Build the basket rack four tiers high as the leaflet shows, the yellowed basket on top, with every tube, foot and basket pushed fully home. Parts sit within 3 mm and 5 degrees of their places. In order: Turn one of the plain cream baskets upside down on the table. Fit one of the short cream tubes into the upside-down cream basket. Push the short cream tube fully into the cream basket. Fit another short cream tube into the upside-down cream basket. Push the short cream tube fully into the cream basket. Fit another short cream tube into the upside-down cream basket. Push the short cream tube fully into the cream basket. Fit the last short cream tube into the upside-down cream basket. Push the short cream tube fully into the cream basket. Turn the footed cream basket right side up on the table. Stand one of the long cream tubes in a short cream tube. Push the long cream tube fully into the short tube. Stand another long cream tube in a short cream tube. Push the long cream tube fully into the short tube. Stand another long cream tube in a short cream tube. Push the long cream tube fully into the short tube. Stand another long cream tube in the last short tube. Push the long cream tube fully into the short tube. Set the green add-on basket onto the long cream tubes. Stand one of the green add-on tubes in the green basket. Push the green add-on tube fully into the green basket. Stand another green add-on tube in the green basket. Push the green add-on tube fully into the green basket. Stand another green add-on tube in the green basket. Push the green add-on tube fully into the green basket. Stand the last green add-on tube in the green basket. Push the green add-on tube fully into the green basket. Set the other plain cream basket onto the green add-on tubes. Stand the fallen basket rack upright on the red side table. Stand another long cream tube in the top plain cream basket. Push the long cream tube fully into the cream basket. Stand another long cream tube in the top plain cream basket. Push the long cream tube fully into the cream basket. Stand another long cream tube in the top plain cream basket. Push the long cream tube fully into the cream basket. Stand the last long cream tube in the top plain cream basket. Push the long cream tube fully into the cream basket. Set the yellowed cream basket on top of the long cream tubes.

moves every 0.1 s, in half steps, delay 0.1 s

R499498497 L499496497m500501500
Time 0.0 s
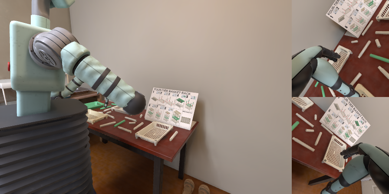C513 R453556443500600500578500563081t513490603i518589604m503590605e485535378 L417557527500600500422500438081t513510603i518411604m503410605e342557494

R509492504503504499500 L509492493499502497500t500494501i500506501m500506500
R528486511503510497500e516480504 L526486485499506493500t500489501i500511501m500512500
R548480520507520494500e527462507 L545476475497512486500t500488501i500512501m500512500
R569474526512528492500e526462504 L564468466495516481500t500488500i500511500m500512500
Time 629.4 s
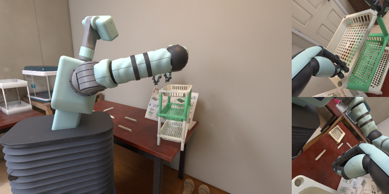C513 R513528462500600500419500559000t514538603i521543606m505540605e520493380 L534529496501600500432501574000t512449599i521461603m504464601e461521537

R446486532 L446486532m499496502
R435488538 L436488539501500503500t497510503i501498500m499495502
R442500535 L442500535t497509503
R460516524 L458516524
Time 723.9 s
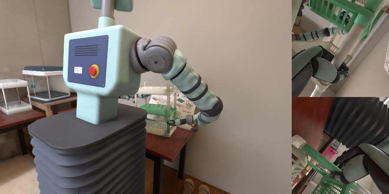C513 R536591463437520575424497436012t514524605i520548606m506549605e563540388 L507559528595476518482502598000t514466604i520458605m505461604e410545495

R499510497 L499512497
R498512499 L499512497
R500510500 L498508499t499497499i499503499m500501500
R500506500 L498504499t500491497i498506498m499506498
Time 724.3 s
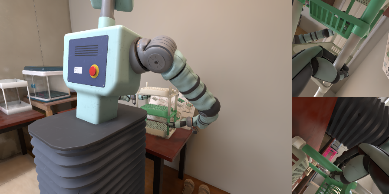C513 R536594462436520575424497436012t514524605i520548606m506549605e561541390 L507563528595476518482502598000t514466603i520458605m505461604e412545495

L498502499t501486494i498509496m499508496
R499500497
hold
hold
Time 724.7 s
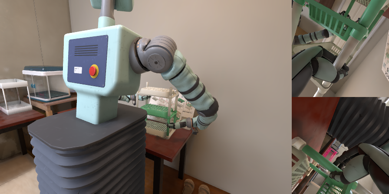C513 R536595463437520575423497436012t514524605i520548606m506549605e561541391 L507564528595476518481502598000t514463602i521459605m504465602e413545495

Lt501492497i497506498m501503499
L496498498t500497499i499502499m500501500
Lt500501500i500500499m500499500
Lt500501500i500499500m500498500
Lt500502500i500499500m500497500
Lt500503500i500498500m499497500
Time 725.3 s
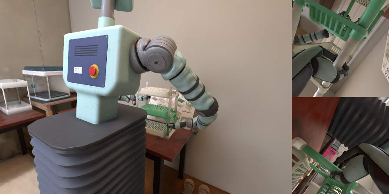C513 R536595463437520575423497436012t513524605i520548606m505549605e561541391 L507564528595476518481502598000t514464602i522457605m503465602e413545495

Lt499507501i501492500m499490501
Lt499515502i499487500m499486502
Lt499518502i500486500m500481503
Lt499513501i499489500m502484502
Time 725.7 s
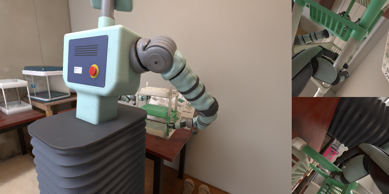C513 R536595463437520575423497436012t513524605i520548606m505549605e561541391 L507564528595476518481502598005t513470603i522450605m502456603e413545495

Lt500506500i499493500m502489501
Lt500502500m502494500
Li499499500
Lm501499500
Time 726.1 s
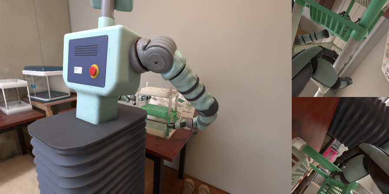C513 R536595463437520575423497436012t513524605i520548606m505549605e561541391 L507564528595476518481502598031t513483604i521438605m505439605e413545495

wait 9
L494496498
L487496495
L481496494
Ri497488495m500494498 L479496493
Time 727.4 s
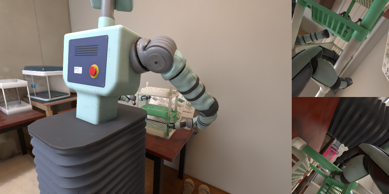C513 R537595463437520575423497436012t513524605i520548606m505549605e561541391 L506564528595476518481501598032t513483604i520439605m505438605e411545495

L477496493
L477498493
L483496495
L489496495
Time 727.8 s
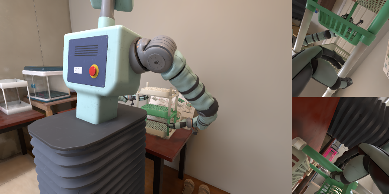C513 R537595463437520575423497436012t513524605i518548606m506549606e561541391 L501564526595476519481502598032t513483604i520439605m505438605e406546494

hold
hold
L498496499
hold
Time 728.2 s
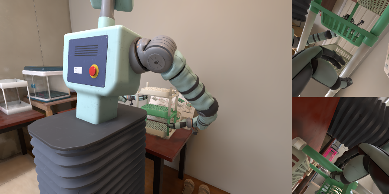C513 R537595463437520575423497436012t513524605i518548606m506549606e561541391 L500564526595476518481502598032t513483604i520439605m505438605e405546493

Lt500498500i500502500m500502500
L501498498t500495500i500505500m500505500
L503498499
L503496499t500496500i500505500m500505500
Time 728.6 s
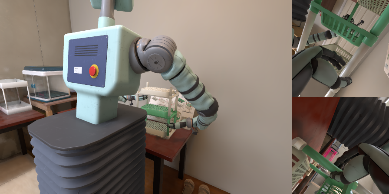C513 R537595463437520575423497436012t513524605i518548606m506549606e561541391 L500564526595476518481502598026t513480604i520442605m505441605e405546493

Ri500489496m499494497 Lt500496500i500505500m500505500
Li500505500m500505500
Lt500496500i500505500m500505500
Lt500496500i500505500m500505500
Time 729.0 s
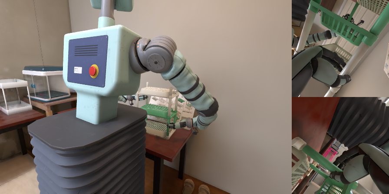C513 R536595463437520575423497436012t513524605i521548606m506548606e561541391 L500564526595476518481502598016t513476604i520447605m505447605e405546494

Lt500496500i499500500m500505500
Lt500496499i499503499m500502499
Lt501490497i499506498m500504498
Lt501484494i499509497m500506496
Ri497488495 Lt501488496i499507498
Lt501490497i499507498m499506498
hold
hold
Lm500505498
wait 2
L501498498
R499498497 L503498499
R499496497 L503494499
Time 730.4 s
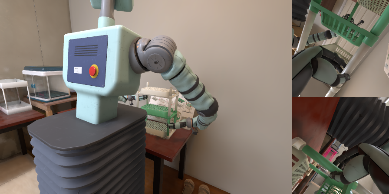C513 R536595463437520575423497436012t514524605i521547606m506548605e561541391 L500564526595476518481502598011t513473604i521449605m505451605e405546494

R499492497 L501490498
R499484497 L498482499
R497474497 L496474498
R497466497 L497466497t501488497i498507498
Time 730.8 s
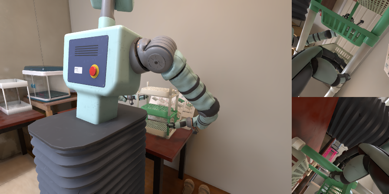C513 R536594463437520575423497436012t514523605i521547606m506548605e562541390 L501562527595476518481502598011t513473604i521449605m505451605e405546494

R498462495 L498462495t501487496i498508497m500506497
R497460492 L494460493t501486495
R493460491 L493458491t501485495i499509497
R490460487 L490458487m499507497
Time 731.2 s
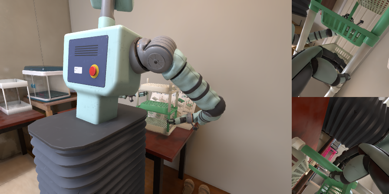C513 R536587462437521575423497436012t514523605i521547606m506548605e565539384 L500555526595477518481501598010t513473604i520450605m506451605e401545494

R489460485 L489460485
R488462482 L488464482
R486468481 L486466481
R489476485 L489476485
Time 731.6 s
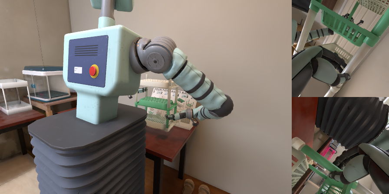C513 R534579459437521575423497436012t514523605i521547606m506548605e568536378 L498547523595477519481501598010t513473604i521450605m506451605e395545494

R494484489 L491484490
R496492494
L499496497
hold
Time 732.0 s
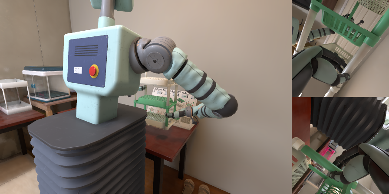C513 R532575457437521575423497436012t514523605i521547606m506548605e568535374 L497544521595477518481502598010t513473604i521450606m506451605e392544493

hold
R499496497
hold
R499496497499500502500 L498498499499500502500
R497492497495500502500 L501500503497500503500
R496486494490500504500 L504504506489500506500
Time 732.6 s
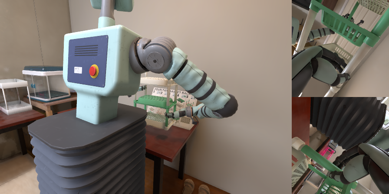C513 R532575457437520575423496436012t514523605i521547606m506548605e568535374 L497544521596477518482502598010t513473604i521450606m506451605e392544493

R495482491483500510500 L505508509481500509500
R494476489477502514500 L506512511477500514500
R494470489472502516500 L507516514473500519500
R493468491470500520500 L508520512468500519500
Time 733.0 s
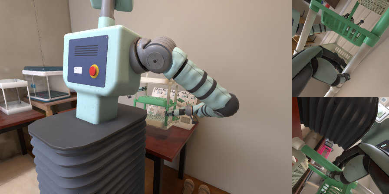C513 R532572455435525572424483438012t514523605i521547606m506548605e569534373 L498547523597487521481513597010t513473604i521450605m505451605e393544494

R492468492470500520500 L508522512469500517500
R494468493468500519500 L506524511471500518500
R497466497468500519500 L505522509468500519500
R497466497471502518500 L504522506468502519500
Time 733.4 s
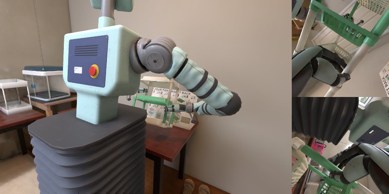C513 R530566454431533565428458445012t514523605i521547606m506548605e570532373 L500553526598505521478533592010t513473604i521450605m505451605e396542496

R498466499471502518500 L502524505470502520500
R499466502470500520500 L502526505470500520500
R500468504470500520500 L501526503471500518500
R502468505470502520500 L500526500470500520500
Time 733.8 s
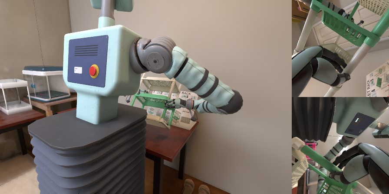C513 R530559453427537557435436458012t514523605i521547606m506548605e571531373 L501560528596525516473551582010t513473604i521450605m505451605e398541498

R502468505470502520500 L500524500468500519500
R503468508470500520500 L499524497468500519500
R504470510470500520500 L496526494470500520500
R505472513471502518500 L496526494471502518500
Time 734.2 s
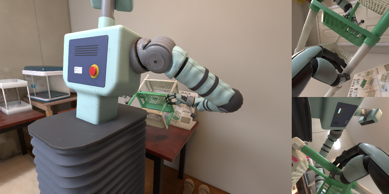C513 R531552455421538547447418479012t514523605i521547606m506548605e572529374 L501568527590543507463566566010t513473604i521450605m505451605e400540499

R505472513471502518500 L494524493471502518500
R507474514470502520500 L493522491470500520500
R508476516470502520500 L494522489470500520500
R509476519470500520500 L492522488470502520500
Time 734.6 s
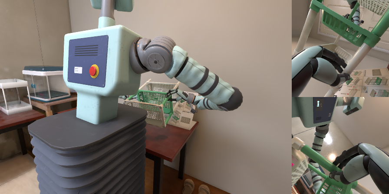C513 R532548458416537540458409497012t514523605i521547606m506548605e573529376 L500574526584555496455573552010t513473604i521450605m505451605e401539500

R509478519470500520500 L491520485468502519500
R511480520470502520500 L491518485468500519500
R511480522470502520500 L489516485470500520500
R511482522468502519500 L488516482470502520500
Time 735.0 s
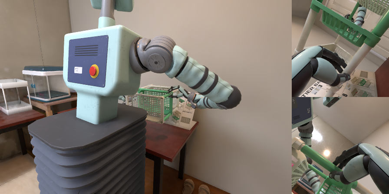C513 R535543462411533532473406520012t514523605i521547606m506548605e573528378 L498580523575564481444576534010t513473604i521450605m505451605e402539500

R512486522469502517500 L488516482470502520500
R513488525471502518500 L488514482470500520500t502484494i498508497
R513490525470502520500 L486512481470500520500
R513490525470502520500 L485508479471502518500
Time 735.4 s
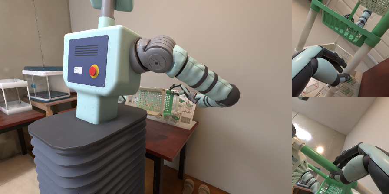C513 R538540468407526525486410542012t514523605i521547606m506548605e573526381 L496584519564568465433572516010t513474604i521450605m505451605e402538501

R513492525470502520500 L485506479471502518500
R513496525470502520500t501520494i496487495m500495498 L485506479470500520500
R515498528471502518500 L485504479470500520500
R515500528471502518500 L484502481470502520500
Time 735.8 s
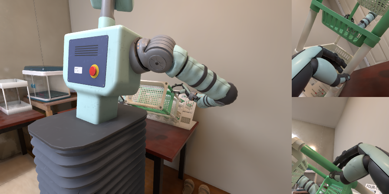C513 R541539474404517521500422562012t514523605i521547606m506548605e573526385 L492587514554567449422563501010t513474604i520450605m505451605e401537502

R513502525470502520500 L485500479470502520500
R513504525470502520500 L483498478470502520500
R513506525470502520500 L483494478470502520500
R512508524470502520500 L484492481470500520500
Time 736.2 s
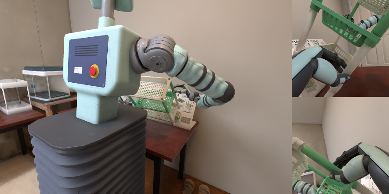C513 R545540480402506519511439579012t513523605i520547606m506549606e573525389 L489588509543560433414549488010t513474604i520451605m505452605e400535503

R512510524470502520500 L484492481470500520500
R512512524471502518500 L484490481470502520500
R512514524471502518500t503520493i498488495 L484488481470502520500
R511516522470502520500 L484486481470500520500e496498500
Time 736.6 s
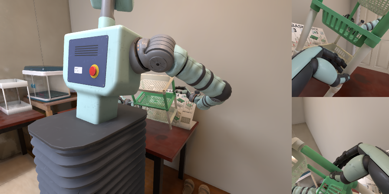C513 R549542486402495519520461590012t513523605i520547606m506549606e572525393 L485586505534549420407531479010t513474604i520451605m505452605e398533504

R511516522470502520500 L485484483471500518500e496496500
R509518519471502518500 L486482486471502518500e500492506
R507516516474500515500 L488484488473502517500e501492507
R504510512482500512500 L491486490481500514500
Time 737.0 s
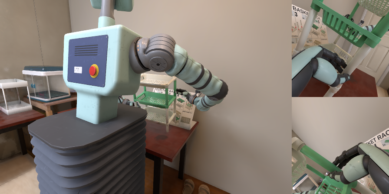C513 R551547491404485522524486596012t514524605i521547606m506549606e571524397 L481583501528534410404511475010t513474604i520451605m505451605e396531505

R504506506488502508500 L494488493488500508500
R500502500492502503500 L496492494494502504500
R498498499497500501500 L500494496497502501500
L499496497
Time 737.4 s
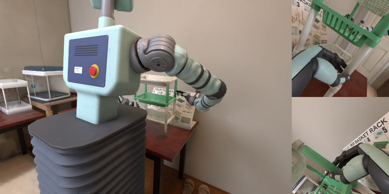C513 R552549493405481524525499597012t514524605i521547606m506549606e571524398 L480581499525527407403501475010t513474604i520451605m505451605e395530506

Ri496487494
hold
hold
hold
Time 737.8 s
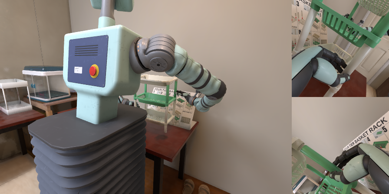C513 R552549494405481524525499597012t514524605i521547606m506549606e571524399 L480581499525526407403501475010t513474604i520451605m505451605e395530505

R497500497 L499498497
R498504495500502500500 L499504497
R497510497 L499510497
R497514497 L499514497
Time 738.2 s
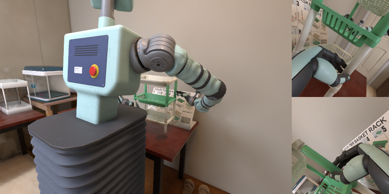C513 R552550493405481525525499597012t514524605i521547606m506549606e571525398 L480582499525526407403501475010t513474604i520451605m505451605e395530505

R497518497 L499518497
R497518497 L499518497
R498516499 L499516497
R498516499 L499516497
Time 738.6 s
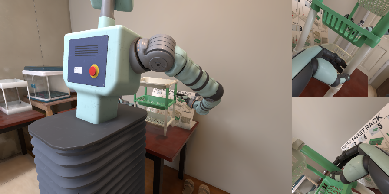C513 R552554493405481525526499597012t514524605i521547606m506549606e569527400 L480587499525526407403501475010t513474604i520451605m505451605e398533504

R499514497 L501514498
R497512497 L501512498
R496508498 L499510497
R498508499 L499508497
